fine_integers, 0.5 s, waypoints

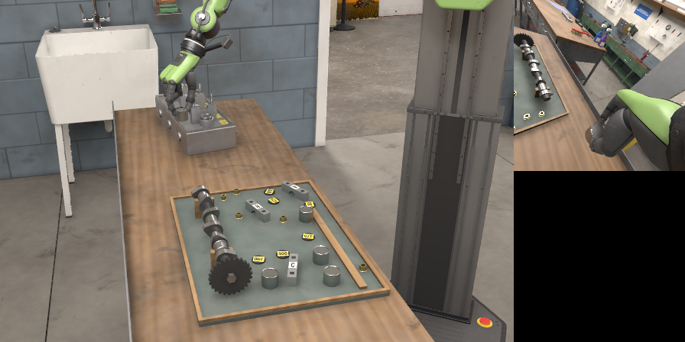R 425 -608 1056, 0 0 -100, 93 -37 0, 15, tips 15 26 124, 15 68 125, 7 45 63, -10 43 56. Base. Camera 1663 137 1562, -83 -36 -43, -40 92 -1
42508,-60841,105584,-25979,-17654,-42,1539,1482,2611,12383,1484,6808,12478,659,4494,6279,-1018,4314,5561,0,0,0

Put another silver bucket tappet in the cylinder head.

42418,-60649,105670,-25985,-17670,-41,33,1584,4101,12021,1702,5319,12082,660,4500,6278,-1011,4146,5696,-4591,536,-2384
